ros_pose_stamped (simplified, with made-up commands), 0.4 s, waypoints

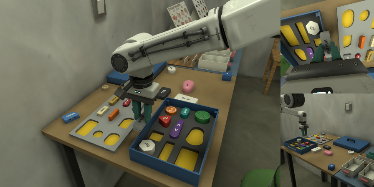R 630 334 97, 1 0 -100, 100 0 1, 26. Base. Camera 392 769 488, 42 -74 -52, -89 -46 -5
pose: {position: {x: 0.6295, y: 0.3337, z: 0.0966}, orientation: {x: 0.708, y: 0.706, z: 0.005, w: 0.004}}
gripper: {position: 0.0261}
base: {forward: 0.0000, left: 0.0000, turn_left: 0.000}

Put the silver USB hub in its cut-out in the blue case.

pose: {position: {x: 0.5383, y: 0.3688, z: 0.0790}, orientation: {x: 0.708, y: 0.707, z: 0.002, w: 0.003}}
gripper: {position: 0.0162}
